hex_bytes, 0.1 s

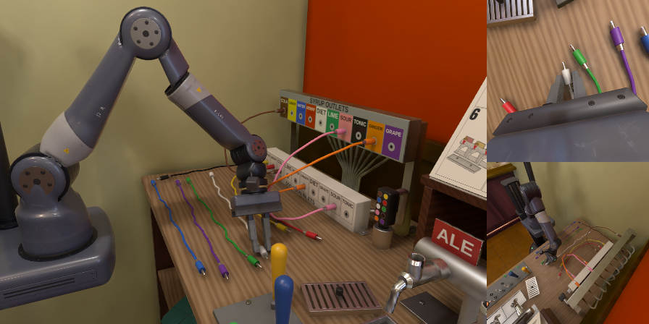R 43 437 687, 13 87 -48, -96 0 -27, 19. Base. Camera 1335, 0 32 95, 100 0 0

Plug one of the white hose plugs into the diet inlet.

7FF7FC7FE800800800FF5800800800
